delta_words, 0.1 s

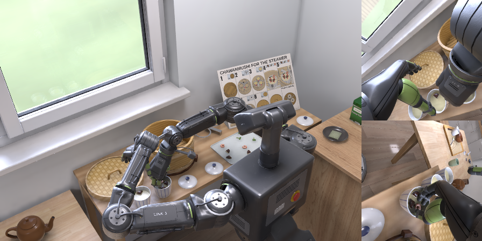R -143 1190 1182, -9 94 33, -53 24 -82, 18, tips 15 30 124, 23 65 125, 6 62 125, -10 40 65, -22 39 58. L -213 1071 1147, -1 100 0, 63 1 -78, 96, tips 15 12 123, 21 -106 124, 4 -106 125, -13 -107 122, -28 -104 102. Base. Camera 1263, -3 60 80, 100 5 0

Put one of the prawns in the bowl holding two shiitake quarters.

R right 0 open 7t500495500i500501500m500505501r500500501l500500501 L right 0 B500500500
